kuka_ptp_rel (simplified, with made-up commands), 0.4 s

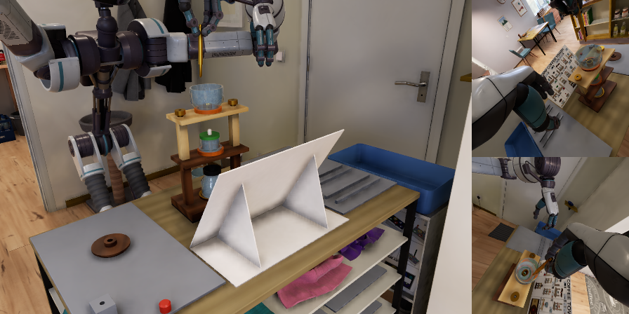R joints 153 31 -104 88 -42 65 151, 694 22 529, 0 -1 -100, 16 99 -1, 1, tips 21 47 153, 31 72 155, 6 65 152. L joints 111 66 -54 115 89 -84 18, 651 283 423, 0 0 -100, -86 50 0, 59, tips 21 -18 153, 34 -98 154, 9 -98 154. Torso joints 447. Base. Camera 1548 -568 588, -72 58 -38, 64 77 -3

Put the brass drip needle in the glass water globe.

R: PTP_REL {A1 -2.16, A2 0.14, A3 -2.49, A4 5.16, A5 -1.98, A6 -5.94, A7 0.69}
R: GRIP(0.0)
L: PTP_REL {A1 0.00, A2 0.13, A3 0.07, A4 0.01, A5 0.10, A6 0.04, A7 -0.09}
L: GRIP(59.5)
